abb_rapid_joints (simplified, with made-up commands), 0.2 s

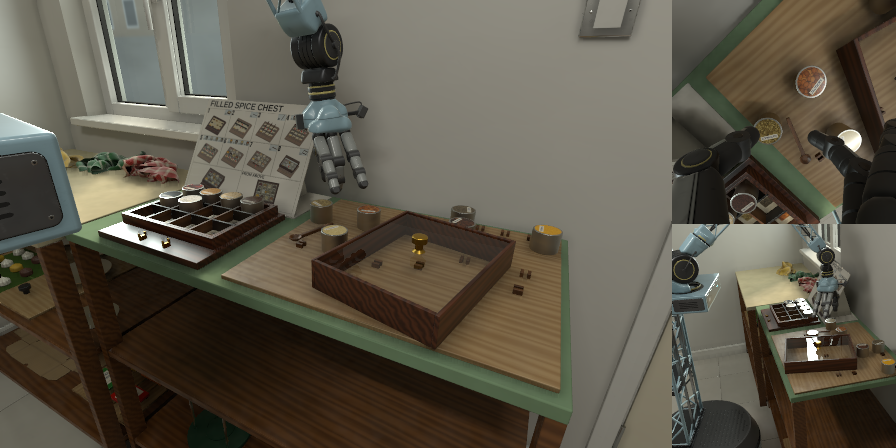R joints -23 46 -15 101 10 32 126, 740 116 126, 6 -9 -99, -52 -85 5, 65, tips 0 -45 176, 30 125 157, 0 43 178, -30 124 157. Torso joints 577. Base. Camera 94 -457 381, 69 60 -40, 66 -76 0
MoveAbsJ [-23.3,46.1,-15.3,100.9,9.8,32.1,125.7], v10, fine, tool0;
g_MoveTo 64.8;
Set_thumb [0.0,-45.3,176.0];
Set_index [30.3,124.8,156.9];
Set_middle [0.0,42.9,177.7];
Set_ring [-30.3,124.4,156.8];
Set_torso [576.8];
Set_base [0.0,0.0,0.0];

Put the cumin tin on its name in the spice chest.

MoveAbsJ [-18.2,48.1,-15.1,96.8,9.5,32.3,121.1], v400, fine, tool0;
g_MoveTo 65.2;
Set_thumb [0.0,-45.7,176.0];
Set_index [30.3,124.9,157.1];
Set_middle [0.0,43.2,177.7];
Set_ring [-30.3,124.5,156.7];
